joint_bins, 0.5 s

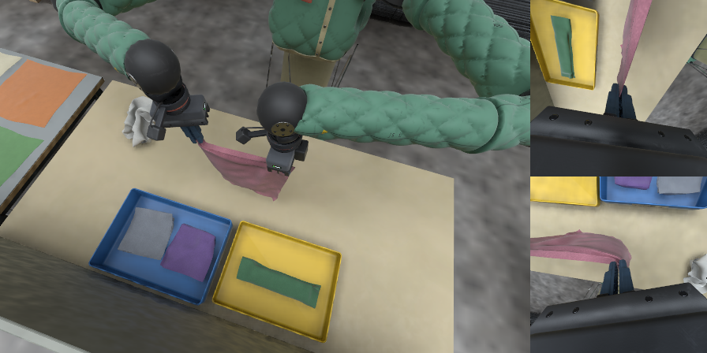R joints 83 47 -71 112 94 -97 -134, 724 -164 324, 0 15 -99, 32 -94 -14, 5. L joints 96 34 -89 107 93 -101 -17, 725 74 315, 0 16 -99, -100 1 0, 2. Torso joints 719. Base. Camera 988 84 847, -39 -9 -92, -31 95 4

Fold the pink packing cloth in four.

128 126 122 127 124 128 78 0 127 128 128 127 127 128 127 5 127 128 128 128
